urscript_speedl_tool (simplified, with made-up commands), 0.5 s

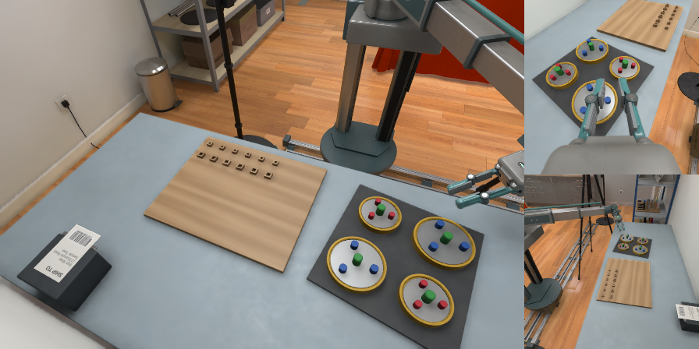R 370 512 369, -89 45 -9, -10 0 100, 22. Base. Camera 633, -5 75 66, 100 7 0

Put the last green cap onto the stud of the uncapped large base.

speedl(in_tool([0.041, 0.110, -0.053, 0.00, -0.50, -0.01]), a=5)
rq_move(96)
set_base([0.000, 0.000, 0.000])
